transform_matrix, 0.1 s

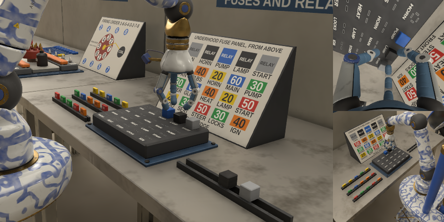R 496 -84 981, 1 0 -100, 100 0 1, 46, tips 0 -31 146, 27 15 146, -27 15 146. Base. Camera -113 -846 1258, 58 76 -29, 80 -60 3
matrix: 0.003 1.000 0.014 0.496 1.000 -0.003 0.005 -0.084 0.005 0.014 -1.000 0.981; gripper: 0.046; thumb: 0.000 -0.031 0.146; index: 0.027 0.015 0.146; middle: -0.027 0.015 0.146
base: 0.000 0.000 0.000

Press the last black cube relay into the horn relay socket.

matrix: 0.004 1.000 0.010 0.480 1.000 -0.004 0.004 -0.133 0.004 0.010 -1.000 0.981; gripper: 0.048; thumb: 0.000 -0.032 0.146; index: 0.028 0.016 0.147; middle: -0.028 0.016 0.146
